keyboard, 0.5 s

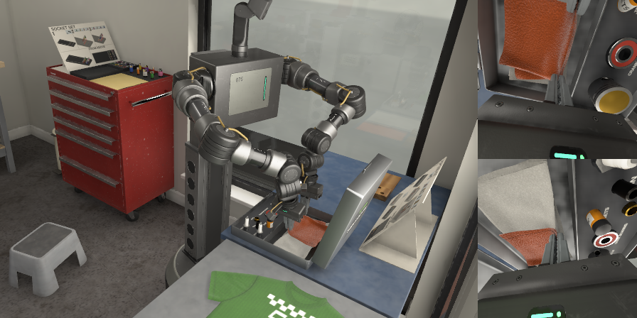R 240 871 1198, 17 95 26, -83 0 56, 3. L 306 870 1295, -1 99 -12, -83 6 56, 2. Base. Camera 916, 3 45 89, 100 -7 0

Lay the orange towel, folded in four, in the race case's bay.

R> f7 x3 L> f9 w1 l1 z3
